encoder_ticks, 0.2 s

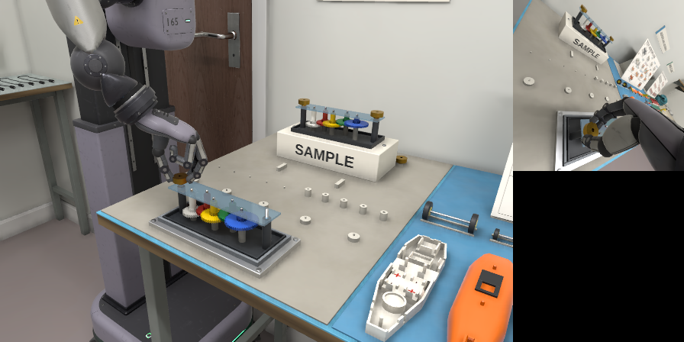R joints 143 39 -21 124 -95 23 10, 373 -252 79, 1 0 -100, 73 69 1, 18, tips 14 23 104, 20 53 105, 6 54 105, -8 35 48. Torso joints 790. Base. Camera 822 -649 342, -55 73 -40, 80 60 0
3677,2488,1807,3461,972,2307,2167,18,14,23,104,20,53,105,6,54,105,-8,35,48,790,0,0,2048

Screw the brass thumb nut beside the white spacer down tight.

3666,2447,1809,3529,1394,2346,1953,3,14,40,99,19,48,103,5,45,101,-8,35,48,791,0,0,2048
